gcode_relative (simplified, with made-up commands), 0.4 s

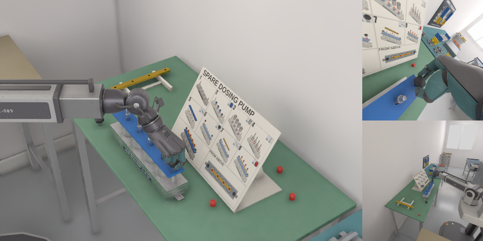R 617 -374 138, 1 1 -100, 45 -89 -1, 27, tips 14 25 122, 25 67 123, 5 67 123, -8 28 66, -17 31 57. Base. Camera 86 -1389 1220, 38 68 -63, 87 -49 -1

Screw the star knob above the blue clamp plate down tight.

G91 G1 X-1.0 Y0.7 Z0.0 A0.1 B-0.2 C-46.2 S11.8
M100 (thumb) 1.5 9.5 -4.9
M100 (index) -0.5 -3.9 -1.0
M100 (middle) -0.2 -4.0 -2.8
M100 (ring) 0.1 0.8 -1.7
